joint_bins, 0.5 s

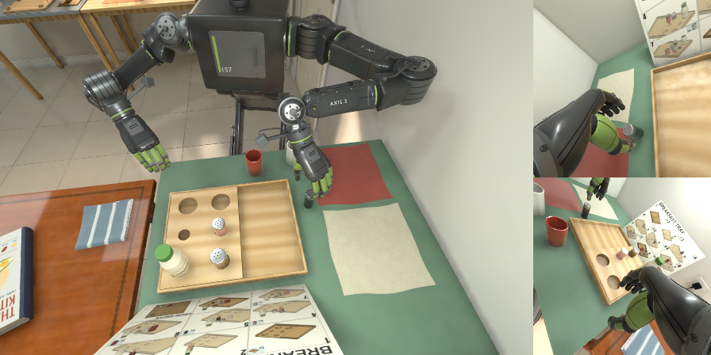R joints 37 54 -22 126 76 -86 1, 402 -202 923, 0 0 -100, 65 76 0, 62, tips 15 8 124, 21 86 126, 4 86 125, -12 86 122, -27 85 110. L joints 93 52 -99 127 55 -101 118, 433 239 887, 0 -1 -100, -72 -69 1, 58, tips 14 -10 124, 21 -84 125, 4 -84 125, -12 -84 122, -27 -86 109. Torso joints 351. Base. Camera 818 195 1465, -57 -10 -82, -13 99 -3

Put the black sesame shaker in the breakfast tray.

129 128 128 128 128 127 128 166 128 128 128 128 128 128 128 128 128 128 128 128 128 128 128 120 142 121 135 114 137 128 156 128 128 128 128 128 128 128 128 128 128 128 128 128 128 128 127 128 128 128
